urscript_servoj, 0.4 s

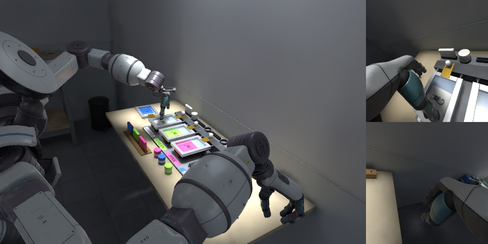R joints 142 79 -97 100 62 -84 64, 724 -615 1035, 0 0 -100, 72 -70 0, 26, tips 21 35 153, 34 81 154, 9 81 154. L joints 149 44 -118 104 69 -88 109, 806 275 971, 1 1 -100, -63 -77 -2, 119, tips 22 14 152, 30 -130 153, 6 -130 155. Torso joints 335. Base. Camera 189 -933 1616, 47 75 -46, 86 -51 4
servoj([2.4789, 1.3827, -1.6940, 1.7502, 1.0851, -1.4659, 1.1220]) # right
rq_move(199) # right
set_thumb([0.021, 0.035, 0.153]) # right
set_index([0.034, 0.081, 0.154]) # right
set_middle([0.009, 0.081, 0.154]) # right
servoj([2.5979, 0.7708, -2.0530, 1.8072, 1.2032, -1.5382, 1.8994]) # left
rq_move(0) # left
set_thumb([0.022, 0.014, 0.152]) # left
set_index([0.030, -0.130, 0.153]) # left
set_middle([0.006, -0.130, 0.155]) # left
set_torso([0.335])
set_base([0.000, 0.000, 0.0000])

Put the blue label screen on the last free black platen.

servoj([2.4789, 1.3822, -1.6942, 1.7503, 1.0842, -1.4665, 1.1224]) # right
set_middle([0.009, 0.082, 0.154]) # right
servoj([2.5968, 0.9930, -2.0390, 1.8520, 1.1012, -1.3196, 1.5075]) # left
set_thumb([0.022, 0.014, 0.151]) # left
